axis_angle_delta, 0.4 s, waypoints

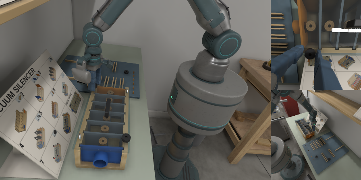R 565 174 128, 1 0 -100, 15 99 0, 38. Base. Camera 353 820 621, 2 -81 -58, -98 -12 14

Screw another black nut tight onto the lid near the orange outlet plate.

position: -1.6 -0.5 -0.1; rotation: 0.00 0.01 1.00 55.7
base: 0.0 0.0 0.0
